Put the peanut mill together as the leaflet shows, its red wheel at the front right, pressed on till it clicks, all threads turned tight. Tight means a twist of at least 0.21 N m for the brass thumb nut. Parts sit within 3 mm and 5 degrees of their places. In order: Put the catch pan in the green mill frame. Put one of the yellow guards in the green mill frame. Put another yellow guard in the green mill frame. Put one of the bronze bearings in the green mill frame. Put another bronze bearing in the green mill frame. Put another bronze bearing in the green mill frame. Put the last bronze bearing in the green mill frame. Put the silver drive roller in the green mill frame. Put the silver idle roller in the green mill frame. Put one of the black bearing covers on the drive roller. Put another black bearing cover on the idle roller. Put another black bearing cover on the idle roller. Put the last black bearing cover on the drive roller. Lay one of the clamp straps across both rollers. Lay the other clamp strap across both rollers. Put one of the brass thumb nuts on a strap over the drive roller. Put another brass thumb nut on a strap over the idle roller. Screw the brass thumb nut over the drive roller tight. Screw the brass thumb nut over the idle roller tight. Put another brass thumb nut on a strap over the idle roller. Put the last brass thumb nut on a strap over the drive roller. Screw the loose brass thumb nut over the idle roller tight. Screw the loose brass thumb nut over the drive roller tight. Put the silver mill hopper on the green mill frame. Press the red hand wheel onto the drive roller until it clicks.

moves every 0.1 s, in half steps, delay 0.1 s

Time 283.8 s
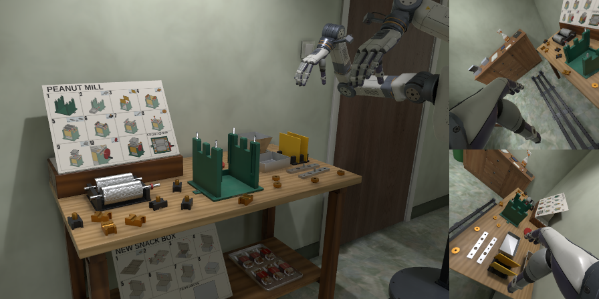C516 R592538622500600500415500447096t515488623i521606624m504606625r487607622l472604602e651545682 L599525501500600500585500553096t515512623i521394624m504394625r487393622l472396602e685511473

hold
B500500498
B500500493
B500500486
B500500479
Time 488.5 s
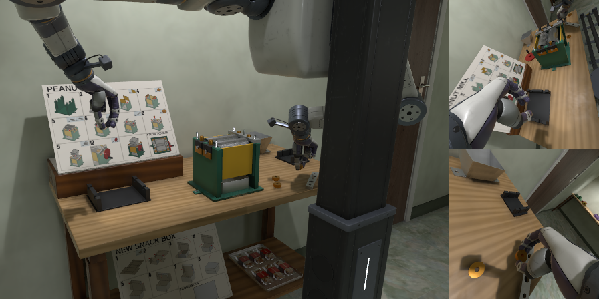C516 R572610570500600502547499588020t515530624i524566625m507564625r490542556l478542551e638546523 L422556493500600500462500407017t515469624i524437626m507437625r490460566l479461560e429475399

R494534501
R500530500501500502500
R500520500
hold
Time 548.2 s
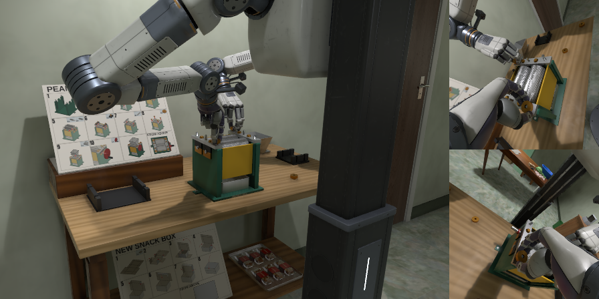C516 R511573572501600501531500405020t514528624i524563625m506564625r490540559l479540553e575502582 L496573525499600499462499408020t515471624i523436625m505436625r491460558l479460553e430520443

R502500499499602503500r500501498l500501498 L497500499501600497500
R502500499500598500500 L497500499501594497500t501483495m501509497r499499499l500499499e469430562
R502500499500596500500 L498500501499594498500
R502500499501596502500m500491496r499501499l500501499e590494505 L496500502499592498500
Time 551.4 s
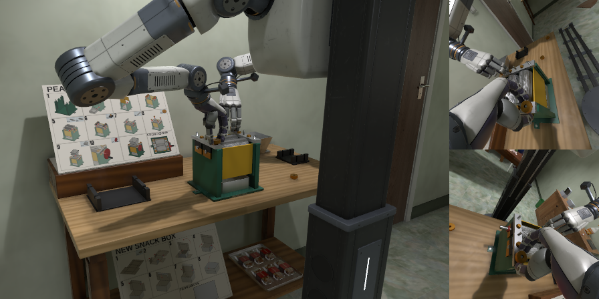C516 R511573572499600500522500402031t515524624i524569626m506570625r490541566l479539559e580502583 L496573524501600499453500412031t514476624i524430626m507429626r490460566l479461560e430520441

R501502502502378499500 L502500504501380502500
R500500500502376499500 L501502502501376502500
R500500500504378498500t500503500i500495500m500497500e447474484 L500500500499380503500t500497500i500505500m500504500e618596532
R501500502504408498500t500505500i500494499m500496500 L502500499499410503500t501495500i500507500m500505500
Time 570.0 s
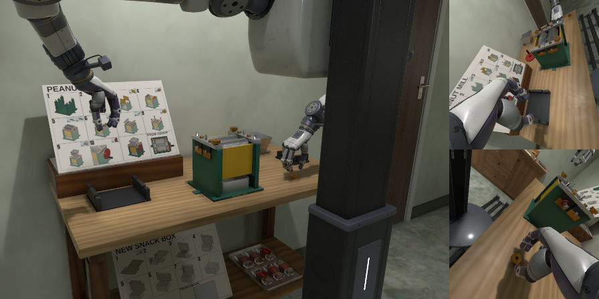C516 R569611571500600500415500448038t515521624i524573625m506573625r490541566l478539560e644507567 L422556493500600500462500408033t515477625i524429625m506429625r490460566l479461559e429474400

R498536501
R498536501
R500526500502498499500
R500512500
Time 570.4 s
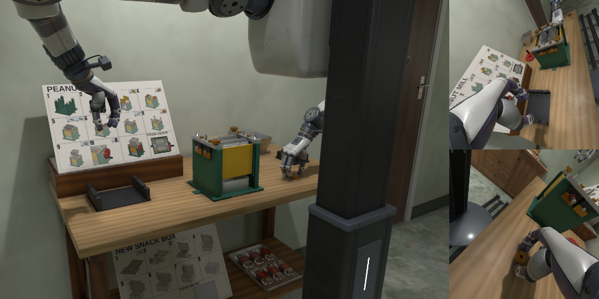C516 R569618571500600500415500448038t515521624i524573625m506573625r490541566l478539560e641512567 L422556493500600500462500408033t515477625i524429625m506429625r490460566l479461559e429474400

hold
Rt500502500i500498500m500497500
Rt500504500i500497500m500496500
Ri500497500m500496500
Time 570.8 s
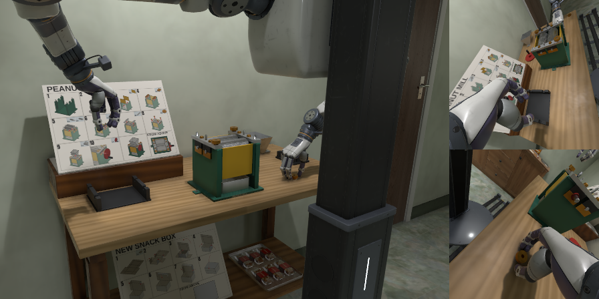C516 R569619571500600501415500447035t515521624i524572625m506572625r490541566l478539560e640513567 L422556493500600500462500408033t515477625i524429625m506429625r490460566l479461559e429474400

Rt500504500i500497500m500496500
Ri500497500m500496500
Rt500503500i500497500m500496500
Rt500503500i500497500m500496500
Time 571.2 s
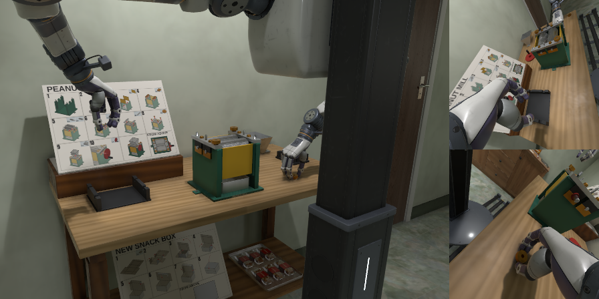C516 R569619571500600501415500447027t515526624i524568625m506567625r490541566l478539560e640513567 L422556493500600500462500408033t515477625i524429625m506429625r490460566l479461559e429474400

Rt500503500i500497500m500496500
Rt500499500i500497500m500501500
Rt501500500i500502501m500499500
Rt501506499i499500500m500497499l501500499
Rt501512498i499497499m500494498r500500497l501500497
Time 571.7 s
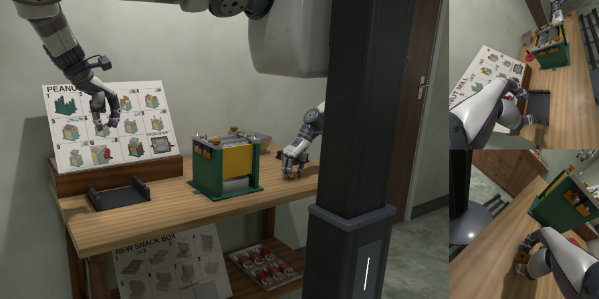C516 R569619571500600501415500447025t515526624i524566625m506565625r490541566l478539560e640513567 L422556493500600500462500408033t515477625i524429625m506429625r490460566l479461559e429474400

Rt500509498i500497499m500495498
R500488500t500509498i500496499m500494498r500500497l501500497
R500474500t500510498i500495499m500493498r500500497l501500497
R500464500
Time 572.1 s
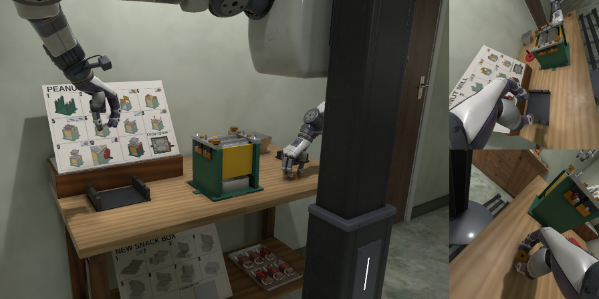C516 R569618571500600501415500447022t515528624i524566625m507565625r490541563l479539557e641512567 L422556493500600500462500408033t515477625i524429625m506429625r490460566l479461559e429474400

R500462500i499496499r500500497l500500498
R500472500m499494498r500501497l500500498
hold
Rt500511497r500501497l500501498
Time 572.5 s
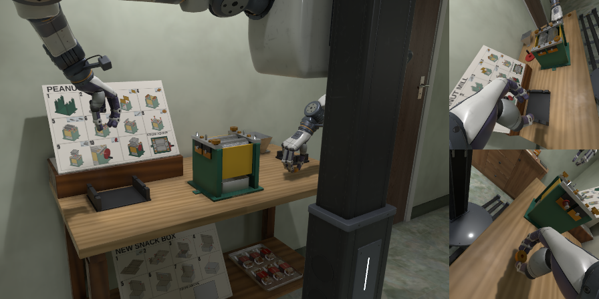C516 R569611571500600501415500447022t515528625i523565625m507564625r490541559l479539554e643508567 L422556493500600500462500408033t515477625i524429625m506429625r490460566l479461559e429474400

hold
hold
R488488503r500501499l500501499
R473472508
R454452514e483482521
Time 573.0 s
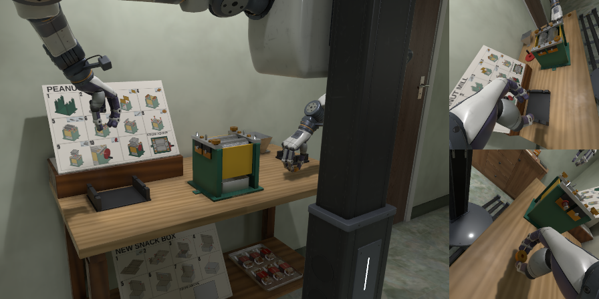C516 R567610572500600501415500447022t515528624i523565625m506564626r490542556l478541551e643507568 L422556493500600500462500408033t515477625i524429625m506429625r490460566l479461559e429474400

R439438521
R423420524
R413410526
R407404527
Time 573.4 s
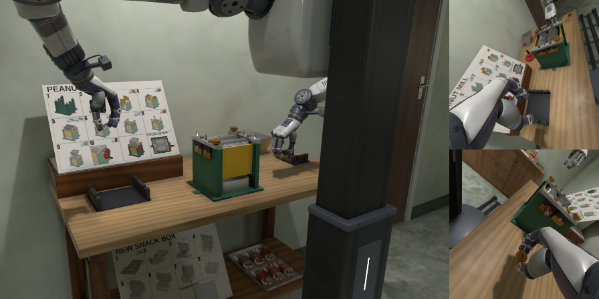C516 R555597576500600501415500447022t515528624i523565625m506564626r490542556l478541551e638503573 L422556493500600500462500408033t515477625i524429625m506429625r490460566l479461559e429474400

R404402526
R404406521e444476536
R401412514501500502500
R407428498
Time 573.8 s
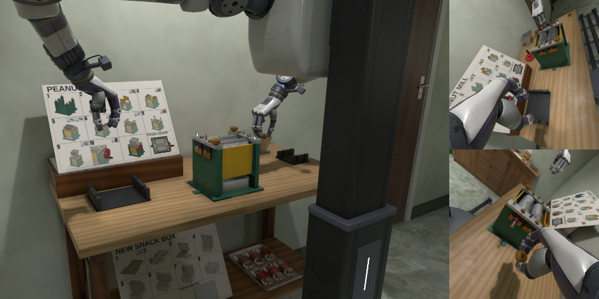C516 R536578581500600501415500447022t515528624i523565625m506564626r490542556l478541551e627499580 L422556493500600500462500408033t515477625i524429625m506429625r490460566l479461559e429475400

R415442488503500501500
R437466482
R457480482
R470492483
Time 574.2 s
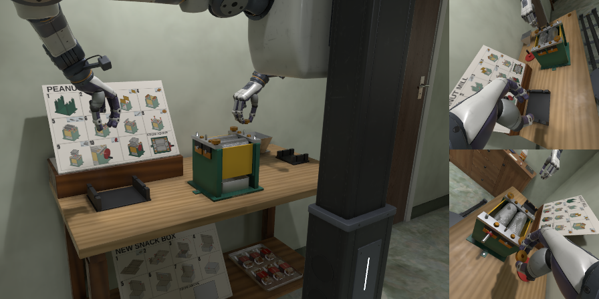C516 R521568579500600502415501447022t515528624i523565625m506564626r490542556l478541551e618498583 L422556493500600500462500408033t515477625i524429625m506429625r490460566l479461559e429475400

R472494482
R462496473501500502500
R448494462e453500508
R425494446
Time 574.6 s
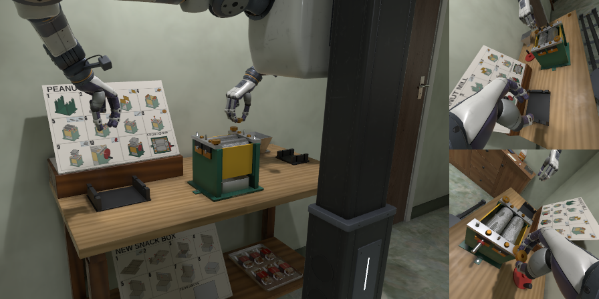C516 R513566574499600502415500447022t515528624i523565625m506564626r490542556l478541551e610499585 L422556493500600500462500408033t515477625i524429625m506429625r490460566l479461559e429474400

R404494434
R392498426
R391500429t500512497m500493497r499501500l500501500e389510493
R405500435t500513496i500495499m500492497
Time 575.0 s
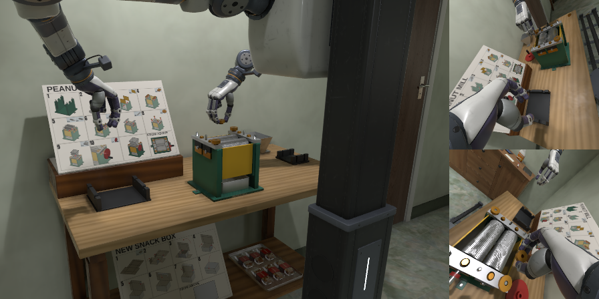C516 R494566561499600502415501447021t515528624i523565625m506564625r490542556l478541551e590501585 L422556493500600500462500408033t515477625i524429625m506429625r490460566l479461559e429474400

R422502448t500515495i499494498m500491496
R449510466
R475520483t500514496
R493518494t501514496
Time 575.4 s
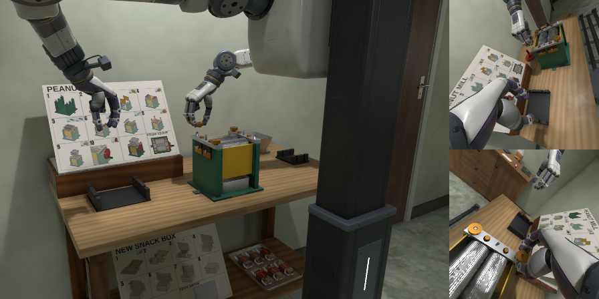C516 R480567552499600502415501447021t515529624i523565625m506564625r489543556l478542551e577504582 L422556493500600500462500408033t515477625i524429625m506429625r490460566l479461559e429475400

R499508498501500502500
hold
hold
R499502503
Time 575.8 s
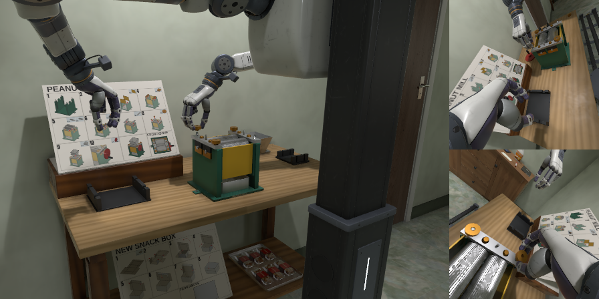C516 R479569552499600503415500447021t515529624i523565625m506564625r489543556l478542551e577504582 L422556493500600500462500408033t515477625i524429625m506429625r490460566l479461559e429474400

R500504504499502498500
R500510504
R499516503
R501520502
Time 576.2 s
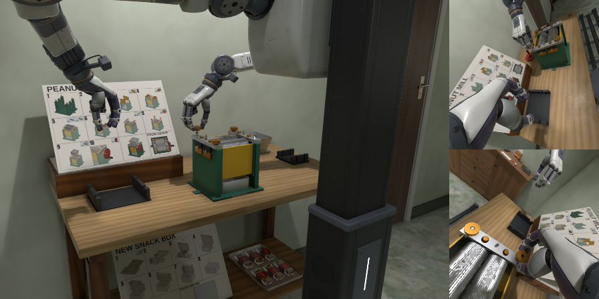C516 R479570552499600503415501448021t515529624i523565625m506564625r489543556l478542551e577505582 L422556493500600500462500408033t515477625i524429625m506429625r490460566l479461559e429474400

R500518500
hold
hold
hold
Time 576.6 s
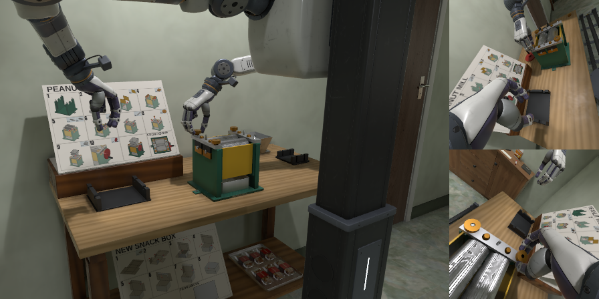C516 R479573552499600503415501448021t515528624i523565625m506564625r489543556l478542551e577506581 L422556493500600500462500408033t515477625i524429625m506429625r490460566l479461559e429474400

R500502500502514499500
R500502500502532499500
R501502497500556500500e521526493
R501502497500574500500
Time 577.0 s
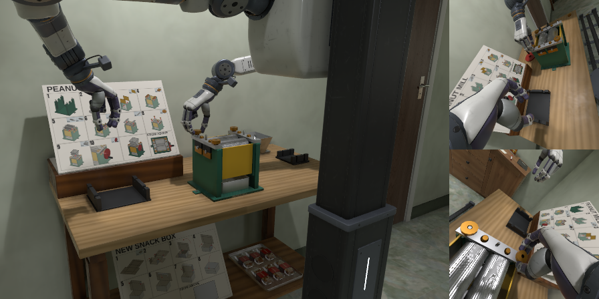C516 R479573552500600503410502457021t514528624i523565625m506564625r489543556l478542551e578506581 L422556493500600500462500408033t515477625i524429625m506429625r490460566l479461559e429474400

R499502498500586500500
R500500500500584500500
R500500500501570502500
R499500498501550502500t503511497i500496499m500494498
